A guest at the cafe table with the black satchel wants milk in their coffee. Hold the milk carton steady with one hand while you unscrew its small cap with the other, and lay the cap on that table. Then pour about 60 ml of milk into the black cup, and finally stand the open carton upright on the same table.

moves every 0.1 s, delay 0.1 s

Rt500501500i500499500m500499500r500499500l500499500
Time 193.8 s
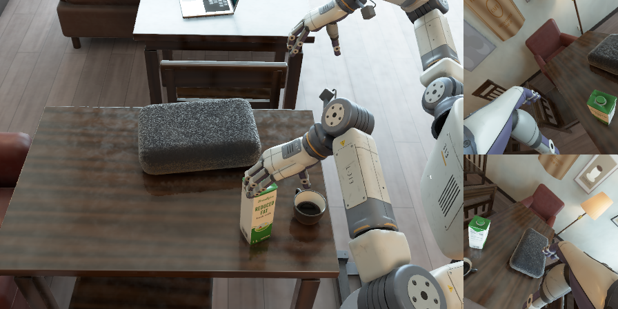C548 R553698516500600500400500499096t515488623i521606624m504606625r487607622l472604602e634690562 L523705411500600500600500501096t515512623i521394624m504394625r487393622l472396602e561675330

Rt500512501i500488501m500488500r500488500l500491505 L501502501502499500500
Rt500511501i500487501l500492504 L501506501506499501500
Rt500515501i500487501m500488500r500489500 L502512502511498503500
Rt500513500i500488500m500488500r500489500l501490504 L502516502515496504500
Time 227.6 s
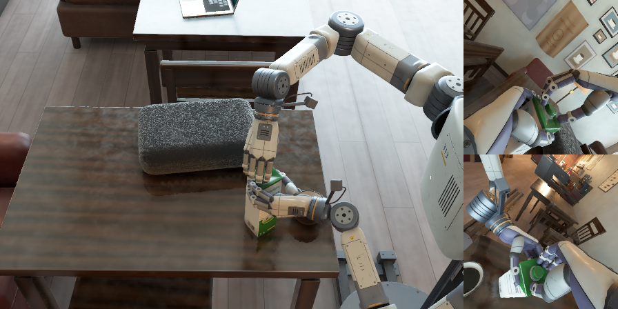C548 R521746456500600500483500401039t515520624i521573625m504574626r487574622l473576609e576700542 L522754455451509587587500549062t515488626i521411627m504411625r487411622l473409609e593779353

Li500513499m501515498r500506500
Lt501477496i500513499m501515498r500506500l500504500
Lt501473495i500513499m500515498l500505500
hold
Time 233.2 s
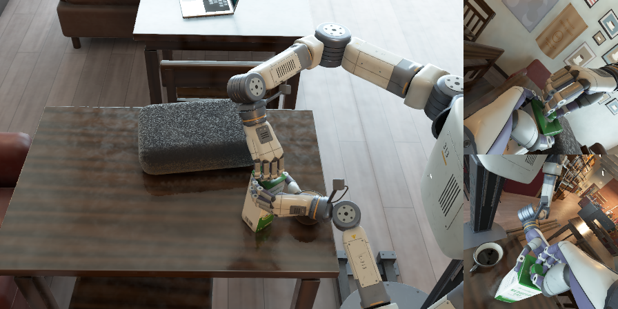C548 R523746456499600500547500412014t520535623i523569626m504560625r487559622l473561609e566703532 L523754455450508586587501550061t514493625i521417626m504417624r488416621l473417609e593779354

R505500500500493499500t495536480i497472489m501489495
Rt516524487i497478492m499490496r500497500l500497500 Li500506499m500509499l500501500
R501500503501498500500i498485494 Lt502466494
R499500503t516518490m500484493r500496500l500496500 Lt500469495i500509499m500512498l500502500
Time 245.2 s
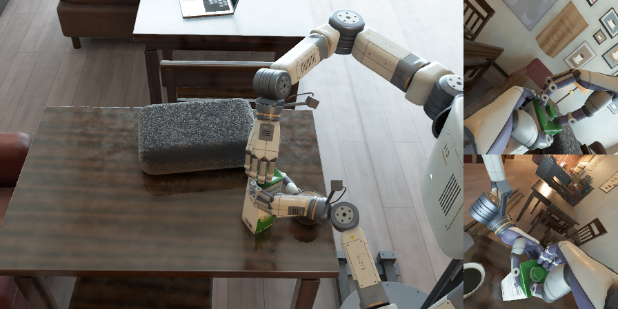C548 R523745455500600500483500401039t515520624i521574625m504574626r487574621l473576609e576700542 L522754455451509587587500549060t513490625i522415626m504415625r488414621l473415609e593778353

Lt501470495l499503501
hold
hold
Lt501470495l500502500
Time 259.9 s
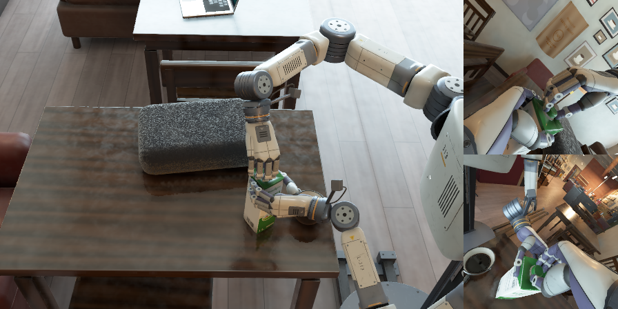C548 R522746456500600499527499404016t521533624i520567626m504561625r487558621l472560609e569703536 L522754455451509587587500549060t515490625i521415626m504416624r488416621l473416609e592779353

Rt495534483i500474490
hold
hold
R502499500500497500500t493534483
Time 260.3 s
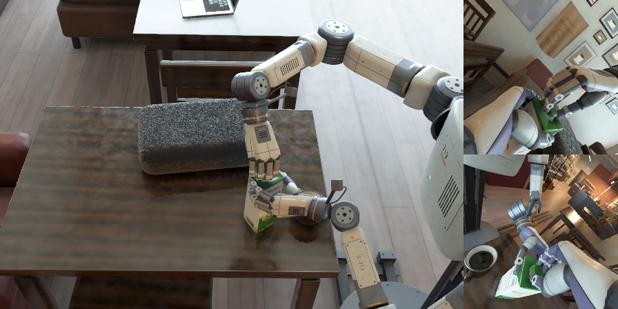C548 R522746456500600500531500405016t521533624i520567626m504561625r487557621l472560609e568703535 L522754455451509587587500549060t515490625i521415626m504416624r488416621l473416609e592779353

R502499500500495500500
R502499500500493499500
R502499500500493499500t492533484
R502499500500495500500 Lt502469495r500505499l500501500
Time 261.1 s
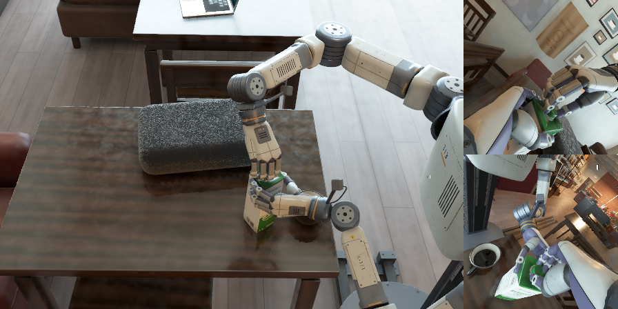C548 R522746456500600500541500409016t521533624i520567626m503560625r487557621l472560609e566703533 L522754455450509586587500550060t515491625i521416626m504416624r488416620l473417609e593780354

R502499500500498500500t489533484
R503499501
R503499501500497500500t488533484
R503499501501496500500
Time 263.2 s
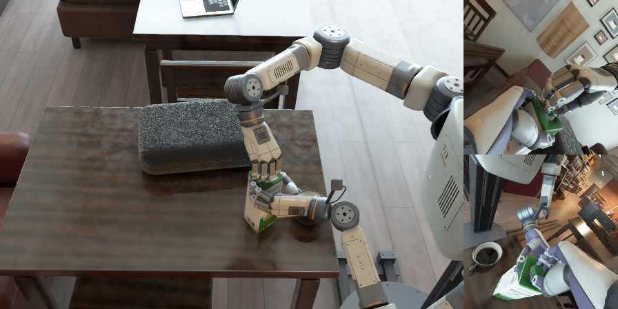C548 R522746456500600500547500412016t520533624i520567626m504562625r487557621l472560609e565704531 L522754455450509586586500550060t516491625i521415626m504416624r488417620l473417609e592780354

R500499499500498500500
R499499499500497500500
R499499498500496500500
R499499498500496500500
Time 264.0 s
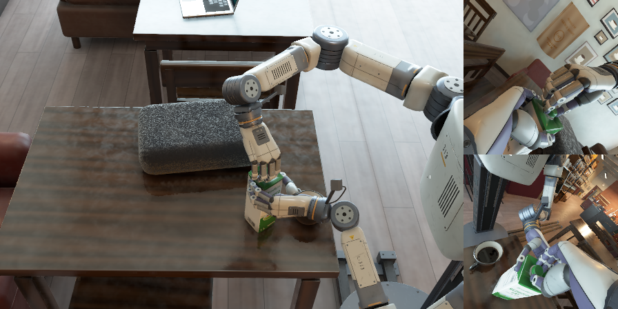C548 R521746455500600500550500414016t520533624i520567626m504561625r487557621l472560609e564704530 L522754455450509586586500550060t517490625i521415626m504416624r487417620l473418609e592780354

hold
R500499500500498500500
R501499500 Lt497470495i500512499l500501500
R502499500500497500500e499497499
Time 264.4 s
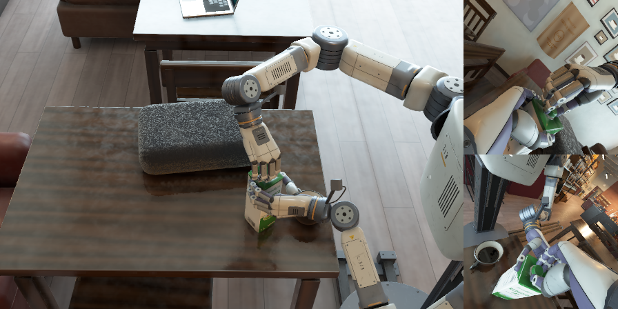C548 R521746455500600500551500414016t520533624i520567626m504561625r487557621l472560609e564704529 L522754455450509586586500550060t517490625i521415626m504416624r487417620l473418609e592780354

R502499500500496500500e500495499
R502499501500496500500e499499499
R502498501500496500500e499501499 Le500498497
hold
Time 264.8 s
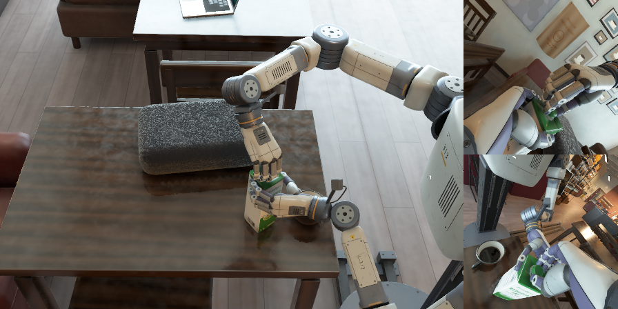C548 R522745456500600500553500416016t520533624i520567626m504561625r487557621l472560609e564703529 L522754455450509586587500550060t515491625i521416626m504416624r487416620l473418609e593779354

hold
hold
R502499500500498500500
R502499501500497500500
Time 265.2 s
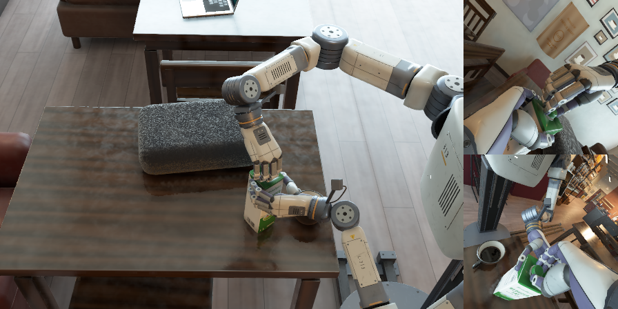C548 R522746456500600500554500416016t521533624i520567626m504561625r487557621l472560609e564703529 L522754455450509586586500550060t515491625i521416626m504416624r488417620l473418609e593779354

R502498501500496500500
R502498501500496500500
hold
hold
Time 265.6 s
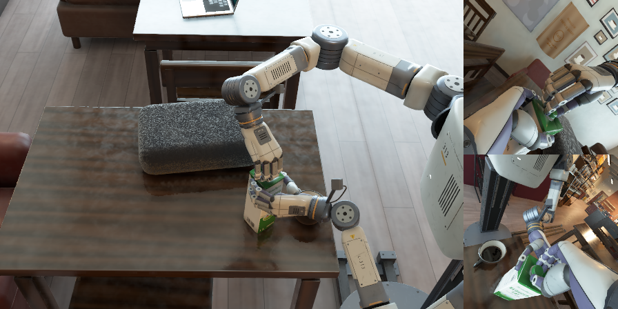C548 R522746456500600500556500417016t520533624i520567626m504561625r487557621l472560609e564703529 L522754455450509586587500550060t515491625i521416626m504417624r488417620l473418609e593779354

R502498500500497500500
R502499501500496500500
R502499501500496499500 Lt500469495i500510500m500512498r500504501
R502498501500496499500
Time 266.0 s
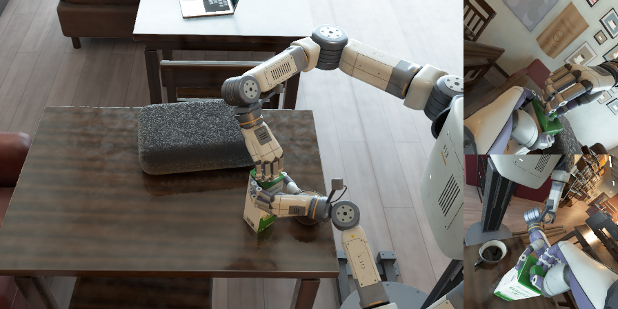C548 R522746456500600500558500419016t520533624i520567626m504561625r487557621l472560609e563703529 L522754455450509586587500550060t514491625i521416626m504417624r488417620l473418609e593779354

hold
hold
R502499500500496500500
R502499500500494500500
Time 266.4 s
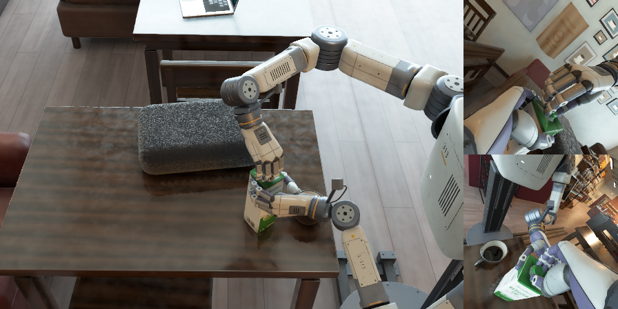C548 R522746456500600500560500420016t520533624i520567626m504561625r487557621l472560609e563703528 L522754456450509586587500550060t514492625i521416626m504417624r487417621l473418609e593779354

R501498500500493500500
R501498500500492500500
R501498500500490500500
R501498500500489500500
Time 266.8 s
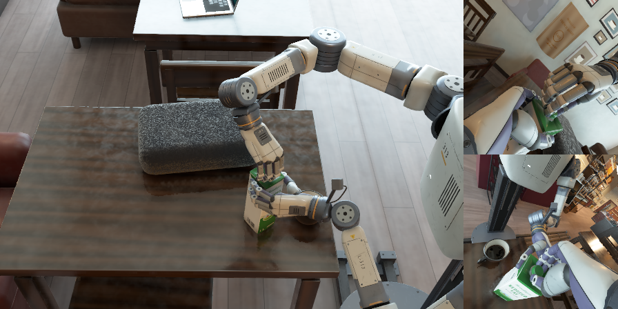C548 R522746456500600499566500425016t520533624i520567626m504561625r487557621l472560609e562704527 L522754455450509586587500550060t514491625i521416626m504417624r487416621l473418609e593779354

R501499500501488500500
R501499499501487500500
R500499499500487500500t499536482i499478491
R499498499500489500500t507534485i499482493m500483493e494496490
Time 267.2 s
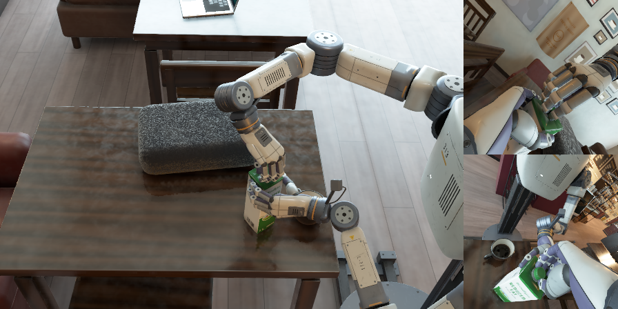C548 R523746456500600500578500438014t499534621i521561624m505565626r487557621l472560609e559704523 L522754455450509586587500550060t515490625i521415626m504416624r487416622l473417609e593779353

R499498499500493500500t513532487
Rt519531488i499486495m500483492
Rt521531488m500482492
Rt522532487i498486494
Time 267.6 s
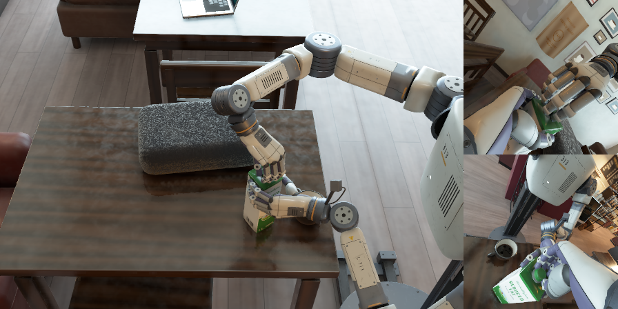C548 R523746456501600500583499445011t496535620i523558624m506564626r487557621l472560609e558703521 L522754455451509587587500549060t515490625i521415626m504416624r487416622l473417609e592779353

Rt517525491i498489495m499487494
Rt504510498i499496498m500495498
Rt497500499i500499500m500501500r500501500l500501500
Rt497498499i500501500m501503500r500504500l500504500
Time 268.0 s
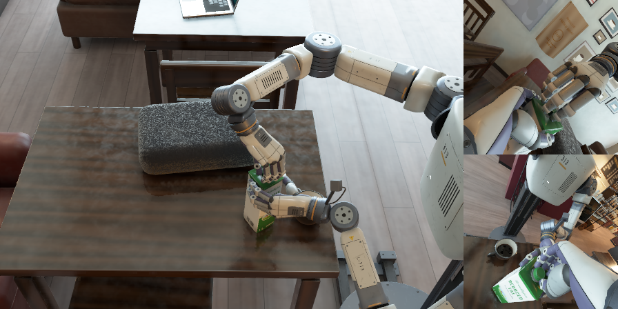C548 R522746456501600500583499445014t498534621i524561624m505565626r487557621l472560609e558703520 L522754455451509587587500549060t515490625i521415626m504416624r487416622l473417609e592779353

Rt498496499i500503500m501505500r500506500l500506500
Rt508486502i499513500m500512499r500511500l499514501
Rt513487503i498515500m499508499r500511500l500512501
Rt514491503i497513500m498503499r500510500l500509500
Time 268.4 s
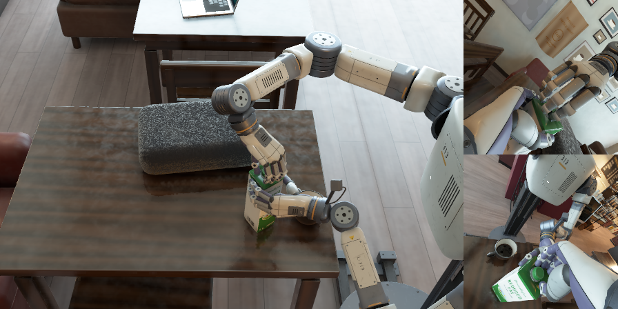C548 R522745456500600500583500445031t500525622i523568625m506574626r487566621l472570609e558703520 L522754455451509587587500549060t515490625i521415626m503416624r487416622l473417609e593779353

Rt510497502i498503500
Rt506500501i499498500m499498500
R500500500500501500500l500501500
R499500500500508500500t502501500
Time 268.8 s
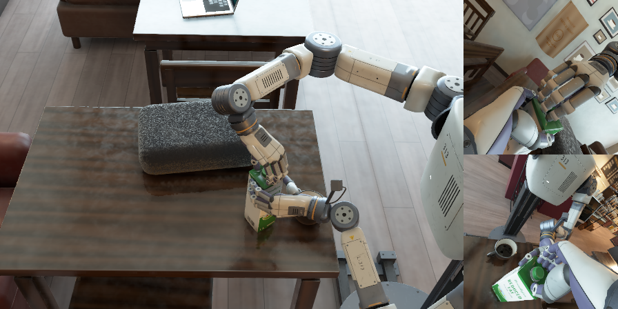C548 R522745455500600500583500445040t513520624i521575625m504574625r487574621l472575609e558703520 L522754455451509587587500549060t515490625i521415626m503416624r487416622l473417609e593779353

R499500500500517500500
R500500500500531500500t501500500e516498524
R500500501500543500500
R501500501500549500500
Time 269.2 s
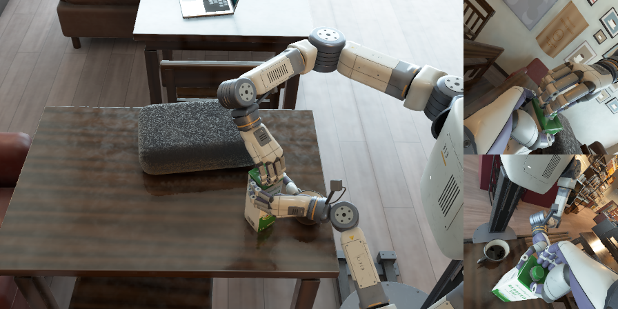C548 R522745455500600500560500420039t514520624i521574625m504574625r487574621l472576609e561703526 L522754455451509587587500549060t515490625i521415626m503416624r487416622l473417609e593779353

R501500500500551500500e531496534
R500499500500550501500
R500499499500549501500e527488524
R500500499499547500500
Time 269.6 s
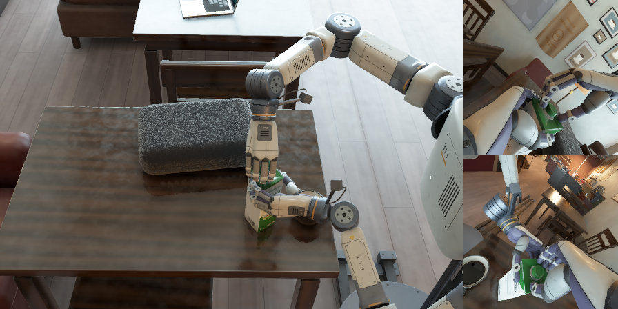C548 R522745456500600501490501401039t514520624i521574625m504574625r487574621l472576609e573701540 L522754455451509587587500549060t516490625i521415626m503416624r487416622l473417609e592779353

R500500500499543500500 Lt498470495i500512499m501513498r500504499l501500500
R500500500500541500500e509485505
R500500499500542500500
R500499499500543500500e494493494
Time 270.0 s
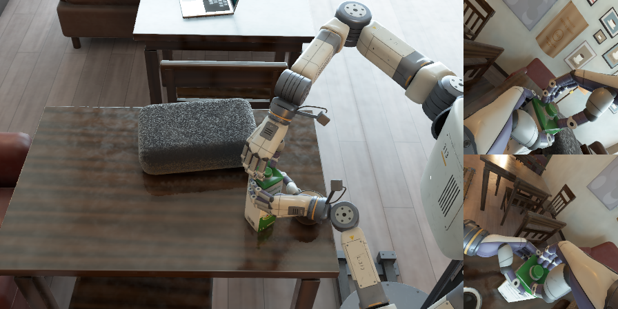C548 R522746456500600501432501427039t514520624i521574625m504574625r487574621l472576609e580695545 L522754455451509587587500549060t515490625i521415626m504416624r487416621l473417609e593779353

R500499499500546500500
R499500500500547501500
R499500499500549501500
R499500499500550500500e469489466 Ll499500500
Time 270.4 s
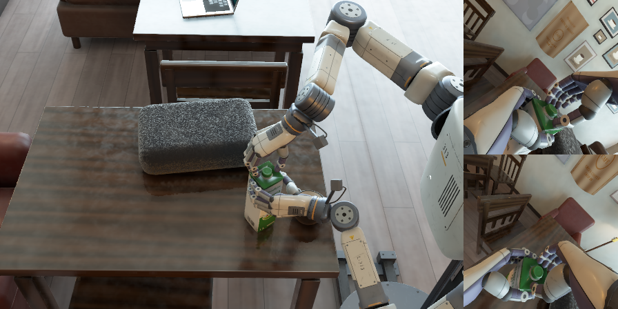C548 R522745456500600500401500486039t514520624i521574625m504574625r487574621l472576609e575692540 L522754455451509587587500549060t515490625i521415626m504416624r487416621l474417609e592779353

R499500499500550499500
R500500500501546499500
R500501500501528500500 Lr501505499l500502500
R500501500501510500500
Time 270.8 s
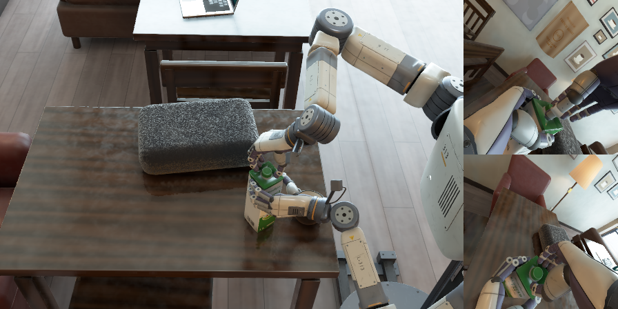C548 R522745455499600499414500551039t515520624i521574625m504574625r487574621l472576609e563689525 L522754455451509587587500549060t515490625i521415626m504416624r487416621l473417609e592779353

hold
Ll500499500
R500500500
hold
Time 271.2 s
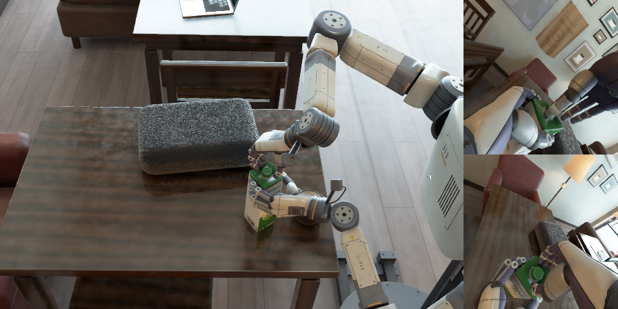C548 R522745456499600500416500554039t515520624i521574625m504574625r487574621l472576609e561689523 L522754455451509587587500549060t515490625i521415626m504416624r488416621l473417609e592779353

Lm501513498l500502500
R500501500
hold
Ll500499500
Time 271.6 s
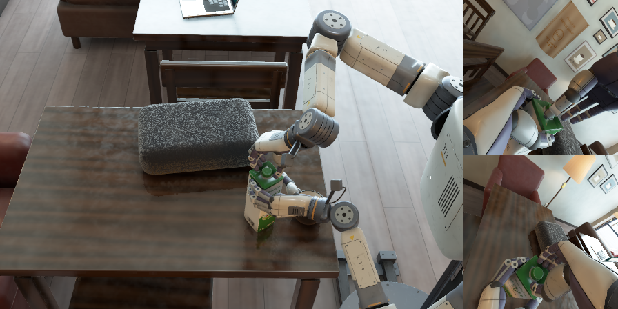C548 R522746456500600500416500554039t515520624i521574625m504574625r487574621l472576609e561689523 L522754455451509587587500549060t515490625i521415626m504416624r488416621l473417609e592779353

hold
Rt500501500m500499500r500499500l500499500
Rt501503500 Ll500502500
R500499499500500499500t501510499i500496500m500498500r500496500l500495500
R501499499t500504500m500496500r500496500l500495500
Rt500503500m500496500r500496500l500495500 Ll500499500
Rt500497500i500497500m500496500r500496500l500495500
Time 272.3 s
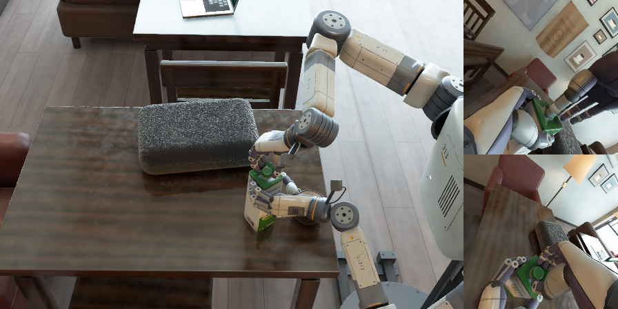C548 R522745455501600500416501554030t515526624i521571625m504571625r487570621l472572609e561689523 L522754455451509587587500549060t515490625i521415626m504416624r488416621l473417609e592779353

Ri500497500m500496500r500496500l500495500
Rm500496500r500496500l500495500 Ll500501501
Ri500497500m500496500r500496500l500495500
Ri500497500m500496500r500496500l500495500 Ll500502500
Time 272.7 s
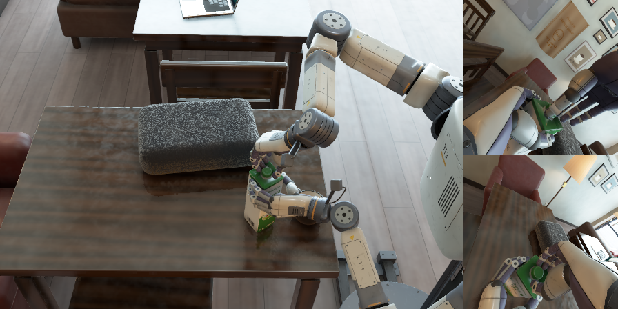C548 R522745455501600500416500554028t515524624i521568625m504566625r487566621l472566609e561689523 L522754455451509587587500549060t515490625i521415626m504416624r488416621l473416609e592779353

Ri500497500m500496500r500496500l500495500 Ll499500500
Ri500497500m500495500r500496500l500494500
Ri500502500m500495500r500496500l500494500 Ll500501500
R500500499t500503500i500499500m500500499r500498500l500501500
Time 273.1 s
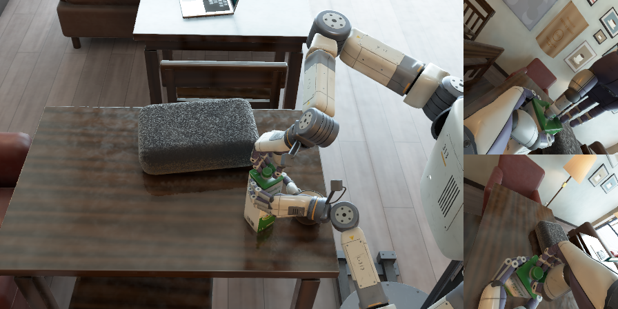C548 R522745455500600500416500554025t515523624i521565625m504562625r487561621l472560609e561689523 L522754455451509587587500549060t515490625i521415626m504416624r488416621l472416609e592779353

Rt501510499i500496499m500499499
Rt501517496i500492498m500497498
hold
R500500500500486500500t501512497i500492498m500494498r500499500l500499500e508499512
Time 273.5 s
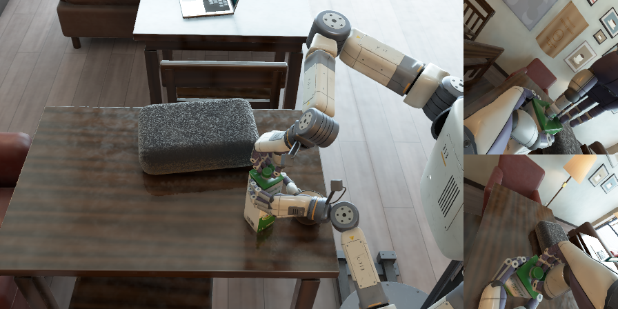C548 R522745455501600500416500554021t515527624i521565625m504562625r487559621l472561609e561689523 L522754455451509587587500549060t515490625i521415626m504416624r488416621l473417609e592779353

R500500500500463500500r500498500
R500500501499449500500i499491498e532506541
R501500501499445500500t500513497i499491498
R500500500499448500500t500515496i499490497
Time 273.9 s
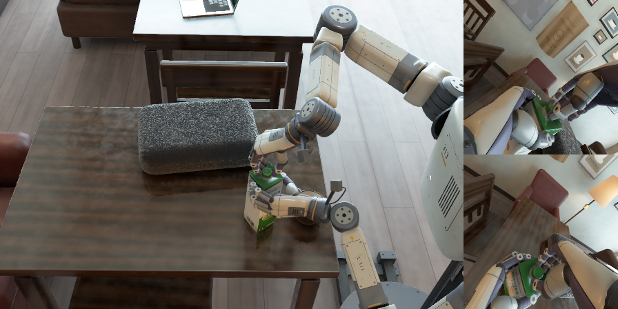C548 R522745455501600500401501511019t516528624i521565625m504561625r487557621l472560609e568690533 L522754455451509587587500549060t515490625i521415626m504416624r488416621l473417609e592779353

R500500499499452500500t501517495i500489497m501494498e525505523
R500500499499456501500
R500500500499457501500
R500501500499458500500i499488496
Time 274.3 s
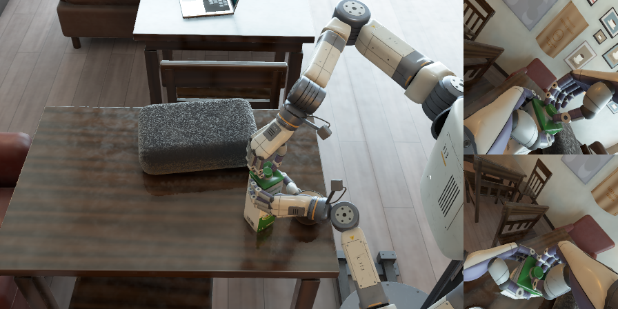C548 R522745455501600500418501443019t516529624i521565625m504561625r487557621l472560609e579693544 L522754455451509587587500549060t515490625i521415626m504416624r488416621l473417609e593779353

R499500500500463500500
R500499499500472501500e496504498
R500499499500473500500
R501500500500464500500
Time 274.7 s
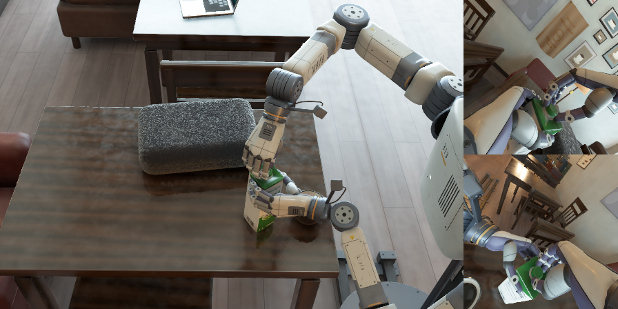C548 R522745455500600500458500409019t516529624i521565625m504561625r487557621l472560609e578696544 L522754455451509587587500549060t515490625i521415626m504416624r488416621l473417609e593779353

R500500500500454500500 Lt500470495r500505500l499500500
R500500500500450500500
R500500500499449500500
R501500500500449500500t500516495m500493497
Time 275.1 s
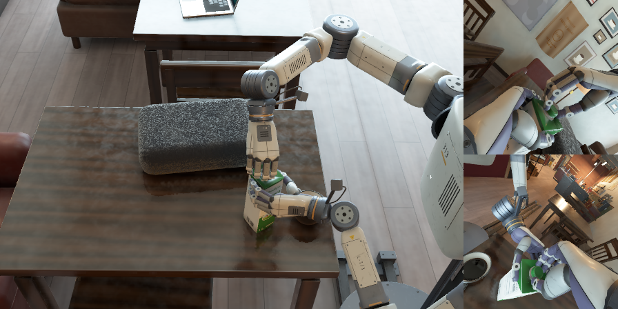C548 R522745455500600501519500402019t516529624i521565625m504561625r487557621l472560609e570701536 L522754455451509587587500549060t515490625i521416626m504416624r488416621l472417609e593779353

R501500500500449500500e471501462
R500500500500449500500
R500500500500449500500e476495460
R500500500501449500500e481483462
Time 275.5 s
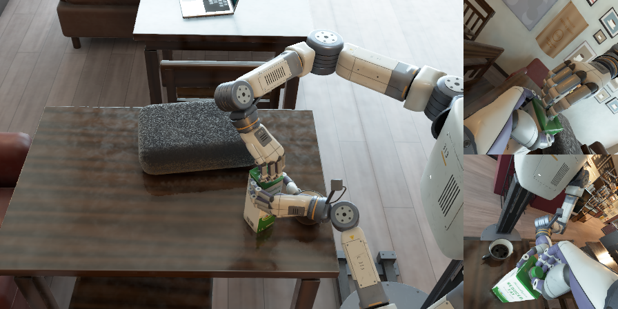C548 R522745455500600499582500442018t515529623i521565625m503561625r487557621l472560609e558703521 L522754455451509587587500549060t515490625i521415626m504416624r488416621l472417609e593779353

R500499500501456500500e487476469
R500497500500477500500e495478484
R501497501500493500500
hold
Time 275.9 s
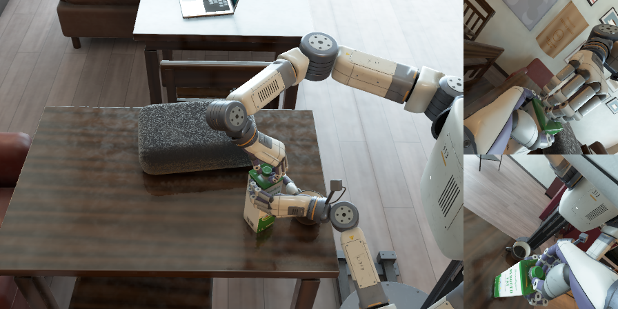C548 R522745455500600500600500497019t515529623i521564625m503561625r487557621l472560609e553695509 L522754455451509587587500549060t515490625i521415626m504416624r487416621l472417609e593779353

hold
hold
hold
R502490503e503487502 Lt501470495i500511500l501500500
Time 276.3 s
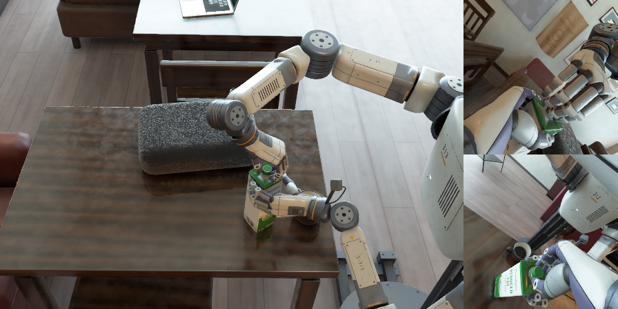C548 R522744455500600500600500498019t515529623i521564625m503561625r487557621l472560609e553694509 L522754455451509587587500549060t515490625i521415626m504416624r487416621l472417609e592779353

R503482507500502500500e506480506
R506485513500507500500e509486515
R509495518500513500500e513495525 Lt500477497i500509499m500510498r500504500l500501500
R510501521500517500500e516500530 Lt500492500i500503500m500503500r500501500
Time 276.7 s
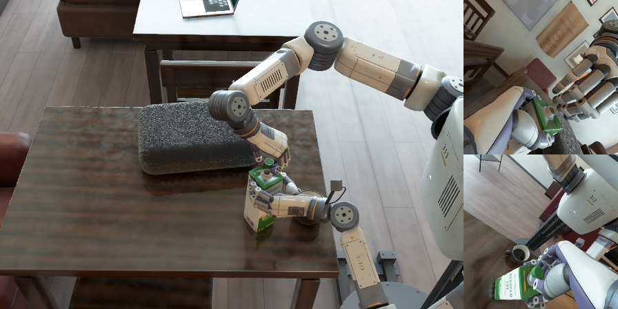C548 R524739458500600500600500493019t515529623i521564625m503561625r487557621l472560609e555689512 L522754455451509587587500549060t515490625i521415626m504416624r487416621l473416609e592779353

R510505521500519499500e517503530 L500501500t500501500i500499500m500499500r500499500l500499500
R510509522500519499500 L500507499499499500500t500503500i500497500m500497500r500497500l500497500
R511512523500519500500 L501515499499498499500t500504500i500495500m500495500r500495500l500496500
R512517525500519500500 L502525499498496498500t499516499i500482498m500483500r500483500l499483495e511506502
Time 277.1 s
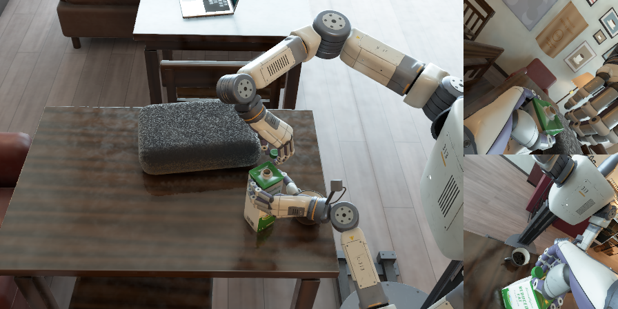C548 R528741467501600500594500467019t515529623i521564625m503561625r487557621l472560609e562690525 L522755455451509587587500549065t516494625i521413626m504414625r487415621l473415609e593780353

R513521526500519500500 L503530498497495499500t499517498i500486499m500486500r500485500e513506502
R513525526500519500500 L503534498497495499500t499515497i500492499m500490500r500490500l500489496e515507502
R512526525500519500500 L503533498498496498500t500503499m500498500e515507504
R512527525500519500500 L502530498498496498500t500498501e513506504
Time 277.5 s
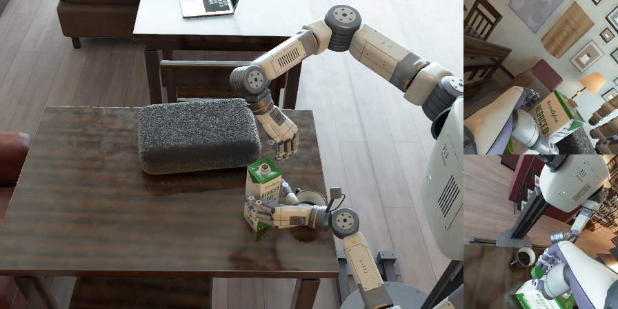C548 R533750478500600500581500441019t515529623i521564625m503561625r487557621l472560609e573694539 L523768454446513583584500555096t515510623i521398625m504399625r487399621l472399604e598782354

R512529526500519500500 L502527498498496499500e510504504
R512530525500519500500 L502521499498497499500t500497501
R512530525500519500500 L501515500499498499500
R513531526500519500500 L500508500
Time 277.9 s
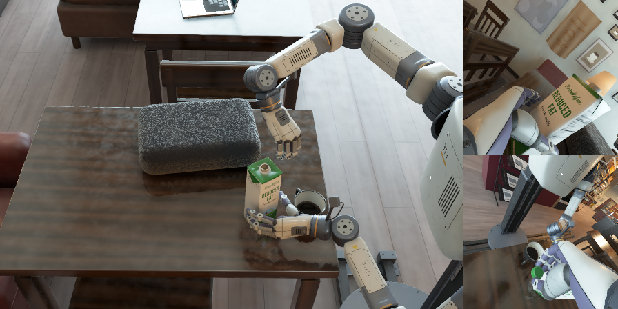C548 R538762489501600500561500421019t515529623i521564625m503561625r487557621l472560609e586700550 L524780453442517579581500559095t515509624i521399625m504399625r487399621l472399604e603784356

R512531525500519500500
R511530522500519500500
R509529520500519501500
R509528518500517501500t502515496m501493497
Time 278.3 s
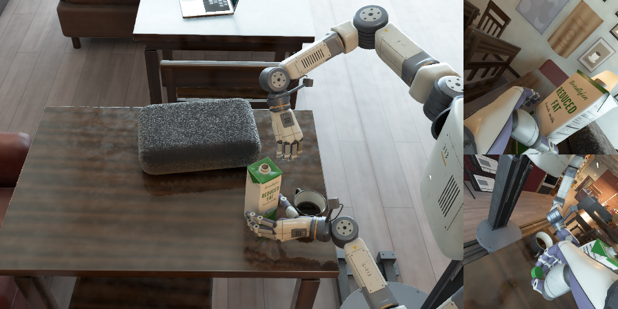C548 R543776500501600500535500406019t515529623i521564625m503561625r487557621l472560609e599705557 L524782453441517579580500560094t515508624i521399625m504399625r487399621l472399604e604785356

R509529517500515500500
R507533514500509500500e508503503
R505536511
R502531506
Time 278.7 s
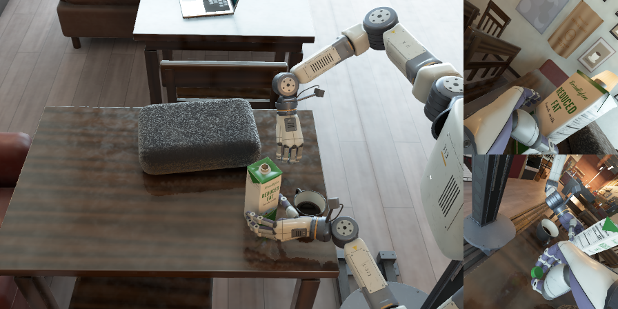C548 R547789507501600500515500401019t515528624i521564625m504560625r487557621l472560609e607708559 L524782453441517579580500560094t515508624i521399625m504399625r487399621l472399604e604785356

R501524502
R500513500
hold
hold
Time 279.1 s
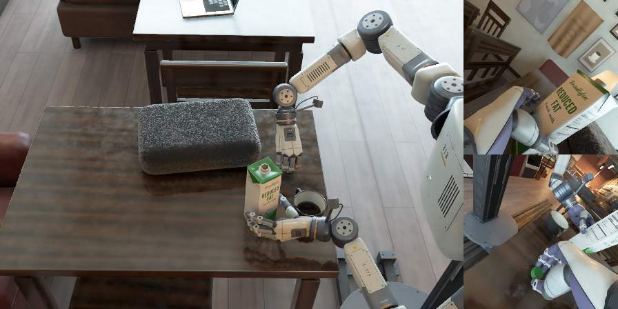C548 R548800509500600500515500401019t516528624i521564625m504560625r487557621l472560609e604710558 L524782453441517579580500560094t515508624i521399625m504399625r487399621l472399604e604785356

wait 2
R500500500
R500501500
R500503500
R500504500
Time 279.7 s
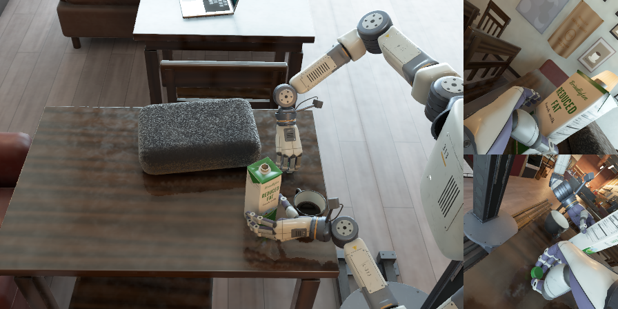C548 R548800509500600500515500401019t516528624i521564625m504560625r487557621l472560609e604710558 L524782453441517579580500560094t515508624i521399625m504399625r487399621l472399604e604785356

R500504500
R500503500
R500503500
R500504500
